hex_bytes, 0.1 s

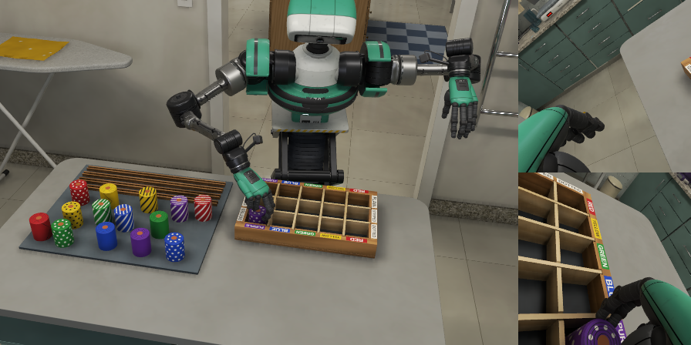R 20 981 1281, 2 100 -1, 72 -2 -70, 50, tips 15 13 124, 24 77 125, 6 78 126, -10 42 56, -22 42 51. L 576 764 1430, 0 100 0, 0 0 100, 96, tips 15 12 123, 21 -106 124, 4 -106 125, -13 -107 122, -28 -104 102. Base. Camera 1057, 1 55 83, 100 -2 0

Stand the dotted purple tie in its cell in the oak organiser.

8037FD7B78008008005C78007C78008008418008008408008007F68207F97F8818800800800800800800000800800800800800800800800800800800800800800800800800800
